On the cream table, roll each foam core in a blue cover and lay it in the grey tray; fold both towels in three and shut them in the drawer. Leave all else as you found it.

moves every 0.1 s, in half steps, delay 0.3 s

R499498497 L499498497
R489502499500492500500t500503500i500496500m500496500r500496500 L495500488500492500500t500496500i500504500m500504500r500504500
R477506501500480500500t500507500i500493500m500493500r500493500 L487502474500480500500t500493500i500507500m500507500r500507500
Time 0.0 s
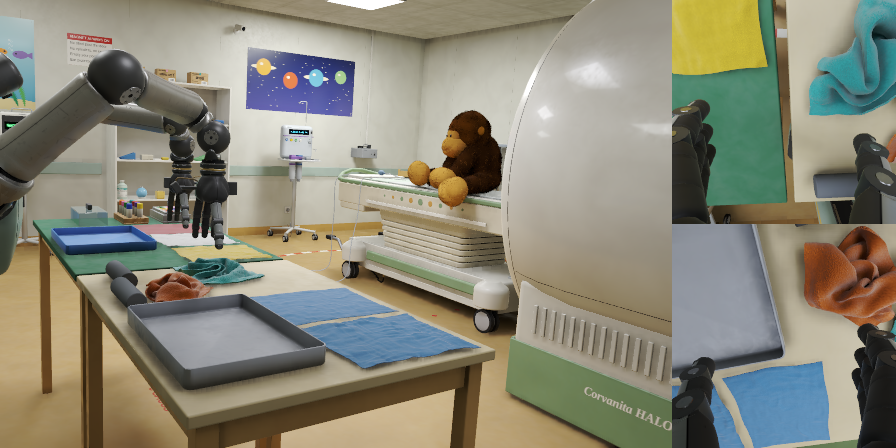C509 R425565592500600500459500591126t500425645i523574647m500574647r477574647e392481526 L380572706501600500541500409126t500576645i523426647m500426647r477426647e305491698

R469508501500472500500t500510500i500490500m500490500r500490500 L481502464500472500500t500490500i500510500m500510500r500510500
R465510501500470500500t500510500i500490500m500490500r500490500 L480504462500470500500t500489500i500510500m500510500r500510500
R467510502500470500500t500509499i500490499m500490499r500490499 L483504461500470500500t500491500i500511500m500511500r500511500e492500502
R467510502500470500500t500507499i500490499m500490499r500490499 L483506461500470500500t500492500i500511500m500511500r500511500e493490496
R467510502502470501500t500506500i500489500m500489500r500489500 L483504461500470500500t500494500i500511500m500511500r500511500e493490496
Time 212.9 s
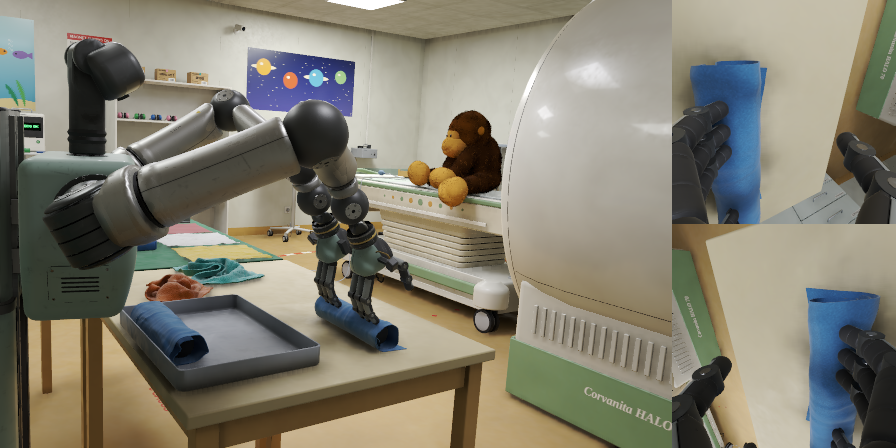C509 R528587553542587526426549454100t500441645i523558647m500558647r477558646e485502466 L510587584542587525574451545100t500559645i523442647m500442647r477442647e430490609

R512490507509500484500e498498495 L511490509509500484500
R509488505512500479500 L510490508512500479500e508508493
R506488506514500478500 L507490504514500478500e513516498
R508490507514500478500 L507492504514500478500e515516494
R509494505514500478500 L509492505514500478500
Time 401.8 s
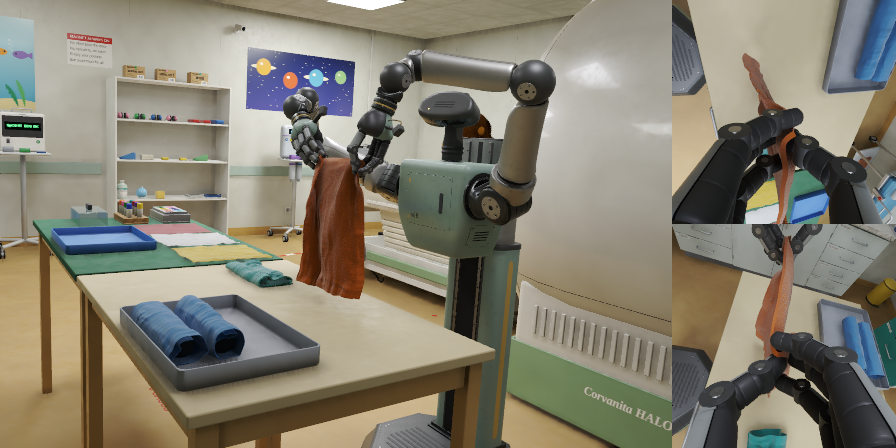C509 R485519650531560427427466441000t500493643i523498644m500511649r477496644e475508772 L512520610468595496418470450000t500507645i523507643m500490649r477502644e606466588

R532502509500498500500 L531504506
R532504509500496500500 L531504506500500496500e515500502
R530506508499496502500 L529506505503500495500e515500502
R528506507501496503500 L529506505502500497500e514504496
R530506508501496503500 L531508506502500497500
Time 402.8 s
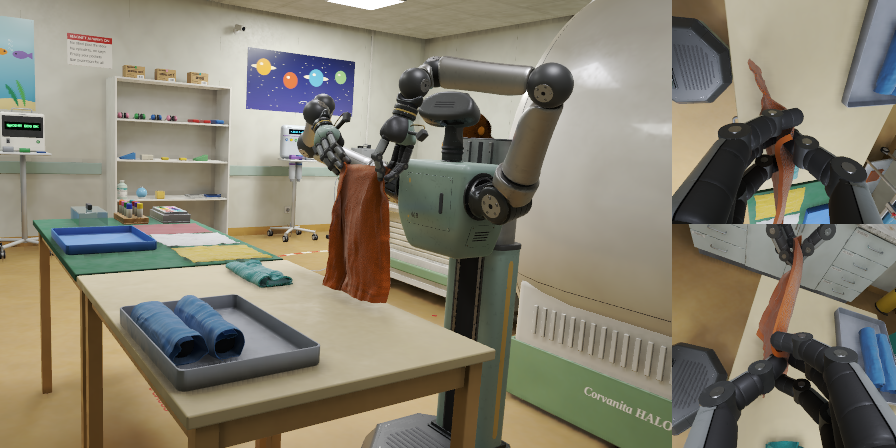C509 R502522653535561429432465436000t500493643i523498644m500511649r477496644e477510776 L527524613474596496417475450000t500507645i523507643m500490649r477502644e615468586

R498514495501500498500 L497514494503500495500
R485518489505502496500 L486516488505500496500
R474518485506502494500 L477518485505500496500
R470516481504504493500 L470518481503500495500
R466514479504504493500e492498486 L466516479503500495500
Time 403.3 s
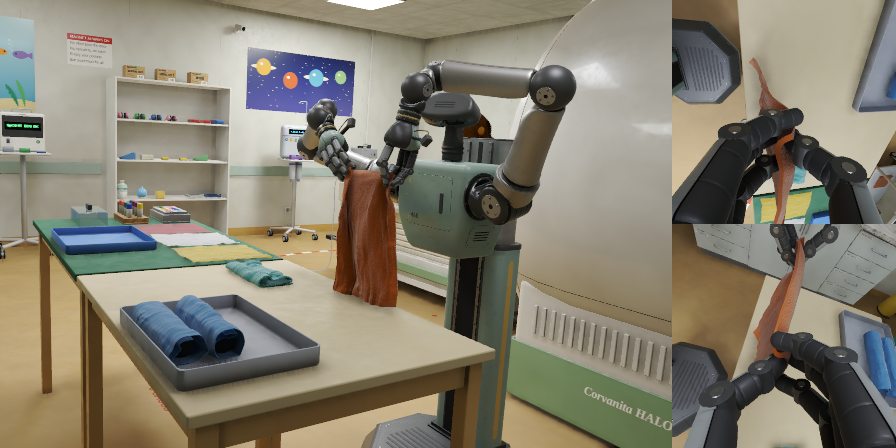C509 R504526653536561429433464435000t500493643i523498644m500511649r477496644e476512776 L530528613478598498416480449000t500507645i523507643m500490649r477502644e615469584

R461514476504506493500 L462512474502500497500
R459510475504506493500 L458512472502500497500e460496510
R457512471505506491500 L457512471502498497500
R454514472505506491500 L457514471502498497500
R456518473504506493500 L457518471502500497500
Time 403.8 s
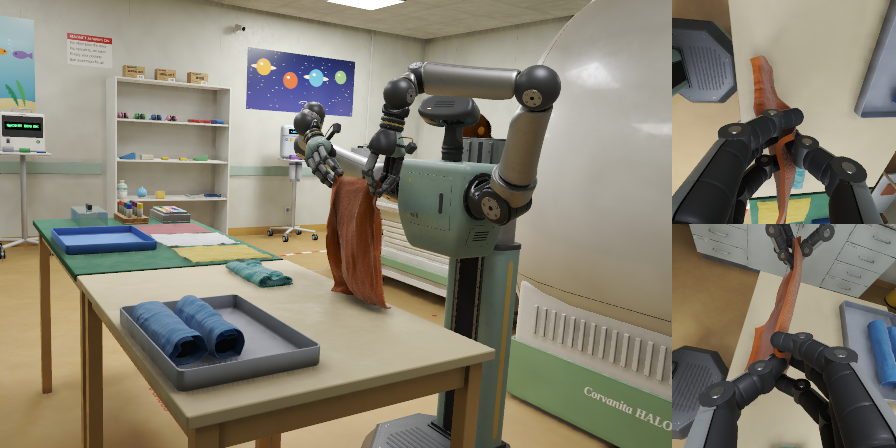C509 R495531648537561430428472436000t500493643i523498644m500511649r477496644e474512771 L521532607483599502415486449000t500507645i523507643m500490649r477502644e606470583

R461520476501504494500 L460522473
R463524477501504494500 L462524474501500498500
R463528477501504494500 L464526475501500498500
R463530477501504494500e491506475 L463530477501500498500
R463532477500502496500 L464534475501500498500
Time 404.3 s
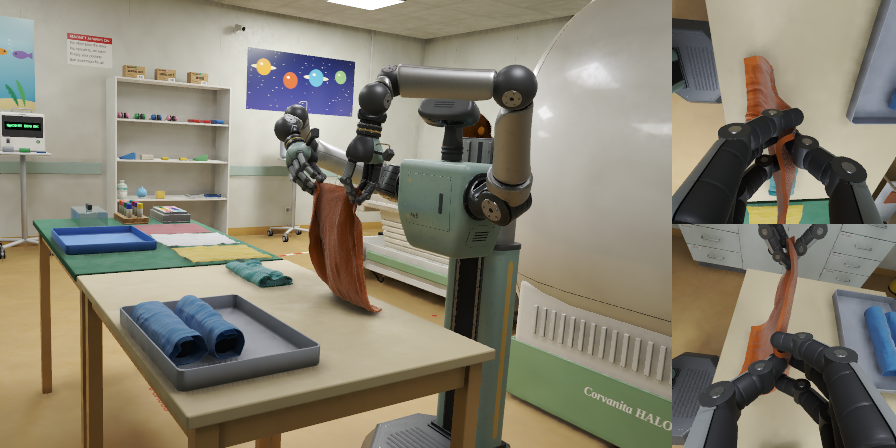C509 R482536640539561431423480439000t500493643i523498644m500511649r477496644e470513763 L508537599487599504415491448000t500507645i523507643m500490649r477502644e594470585

R465532476500502496500 L465534476501500498500
R467536477500504496500 L467534477503500499500
R466538479500504496500 L466536479503500499500
R466536479 L469536478501500498500
R466538479501500498500 L469538478501498498500
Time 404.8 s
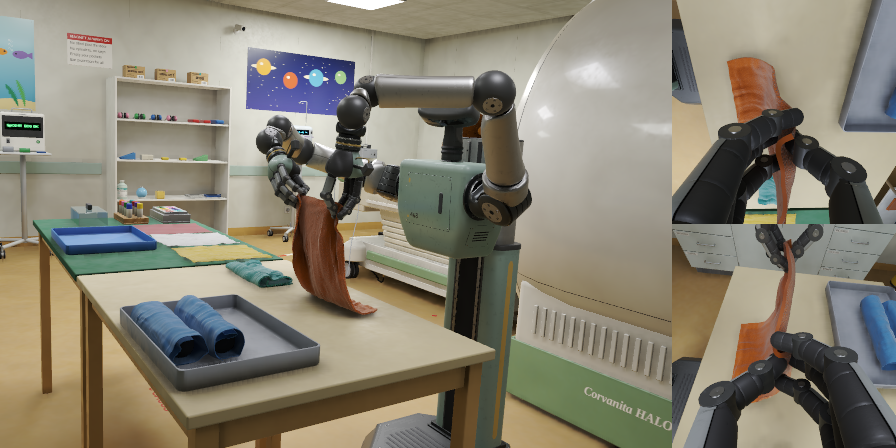C509 R472544634541559430421485441000t500493643i523498644m500511649r477496644e468516757 L497546592490599505415494448000t500507645i523507643m500490649r477502644e582474586

R468540480502502497500 L468538480501498498500
R470540481 L469540478501500498500
R470542481499502497500 L470542479501500498500
R470542481499502497500e495514463 L471540482501500498500
R471542482502502497500e496508466 L472538480501500498500
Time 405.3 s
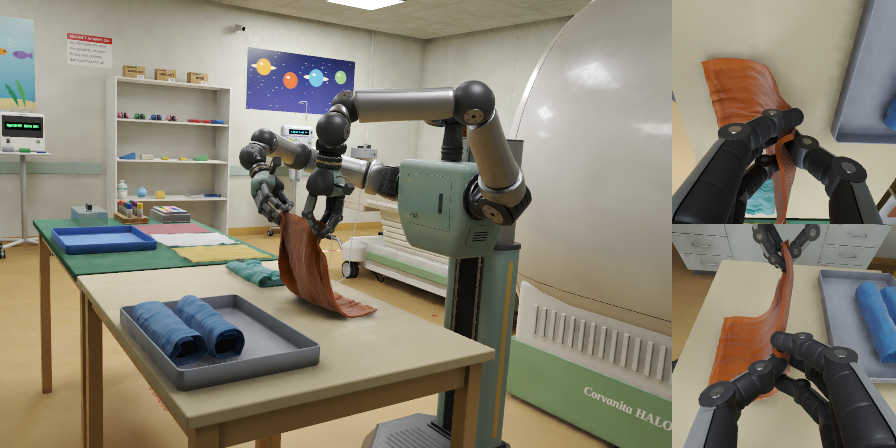C509 R462555627542558430419488442000t500493643i523498644m500511649r477496644e465520749 L488557586492599507415497448000t500507645i523507643m500490649r477502644e571480586

R473538483 L473536483501500498500
R475534484 L476534482
R477532485 L477532485
R477532485500500500500 L477532485
R477532485 L479532484e460544503
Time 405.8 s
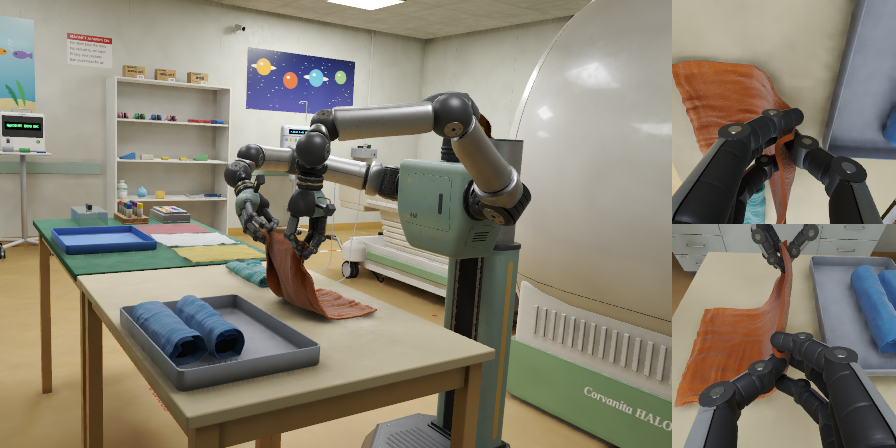C509 R453567622542558430418491443000t500493643i523498644m500511649r477496644e464523741 L479568581495600508415500448000t500507645i523507643m500490649r477502644e560488588

R480530487 L481530485e460546503
R480528487500502500500 L480528487
R482526488 L482526488
R484526489 L484526489
R485522489 L485522489
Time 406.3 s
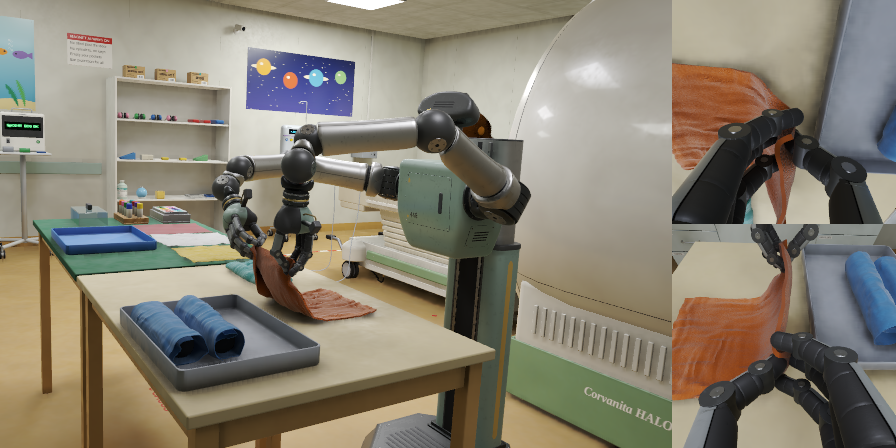C509 R446577618543558430419491443000t500493643i523498644m500511649r477496644e463527732 L472577577495600508415500448000t500507645i523507643m500490649r477502644e551497589

R491514495 L492514493
R498504499
hold
R503498502
hold
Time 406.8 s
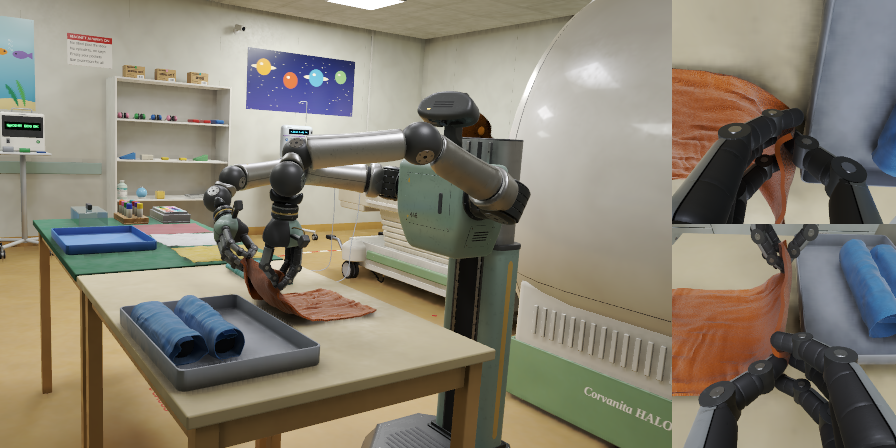C509 R441583615542557430418491443000t500493643i523498644m500511649r477496644e463530726 L467584574495599508415500448000t500507645i523507643m500490649r477502644e545503591

hold
R502498501
L504500500
hold
L504500500
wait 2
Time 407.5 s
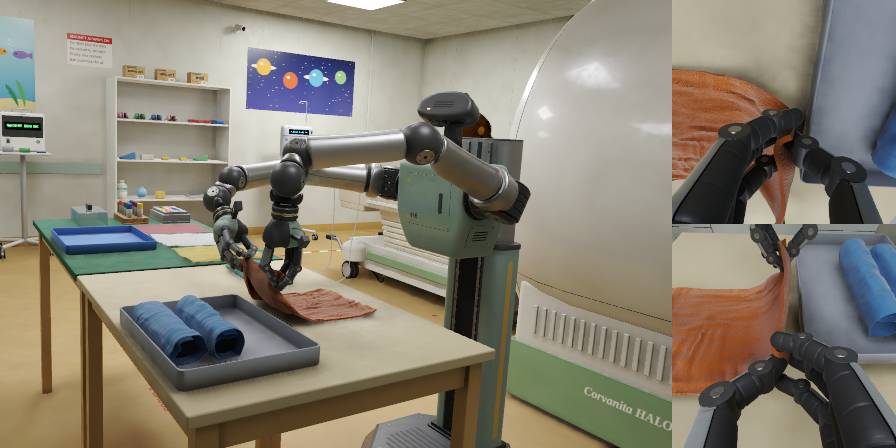C509 R441583615542557430418491443000t500493643i523498644m500511649r477496644e463530726 L467584573494600508415499448000t500507645i523507643m500490649r477502644e546503591

R520502509496492511500 L521508507498500503500
R535504515491484525500 L538514514495500509500
R539504517489484528500 L544510515494500510500
R537504516491484529500 L540506515494500510500
R531506515491482529500 L532508516494500510500
R528506511489480528500 L530508512494500510500
R526506510489480528500e502486513 L527508508494500510500
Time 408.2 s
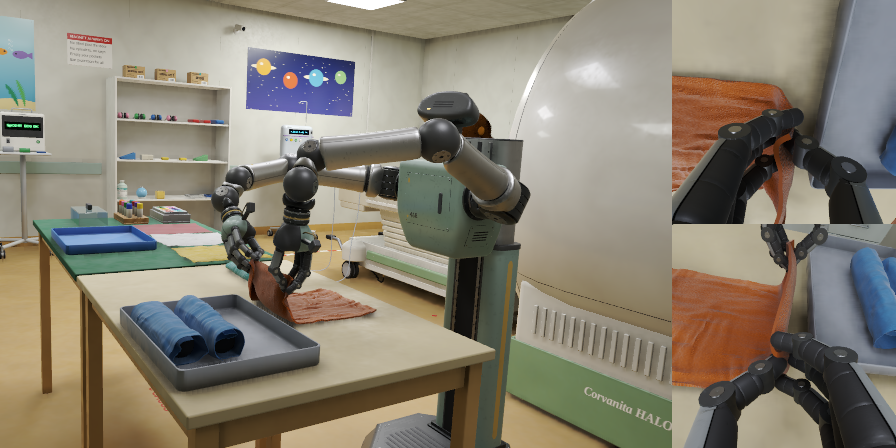C509 R446584617540560430426477437000t500493643i523498644m500511649r477496644e463529732 L473586575490599505415494448000t500507645i523507643m500490649r477502644e556501581

R528506511491482529500 L526506510494500510500
R525506512491482529500 L528508511492500510500
R524508511489480528500 L526508510495500509500
R522510510489480528500 L524510511495500509500
R522512510490482526500 L524512511494500510500
